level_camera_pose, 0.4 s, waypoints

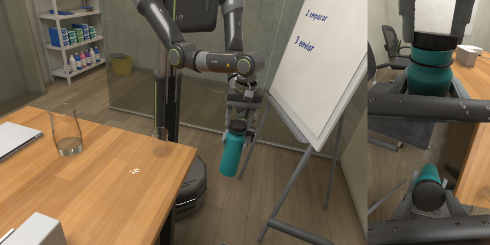R 211 416 710, 0 100 0, -100 0 5, 60. L 206 491 695, -42 1 -91, -91 -1 42, 66. Camera 665, 3 51 86, 100 -6 0
R553604427500600500400500505060 L552623424458501409409499542066

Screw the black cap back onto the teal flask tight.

R552605428500600500400500509050 L551621424457500410410500543057
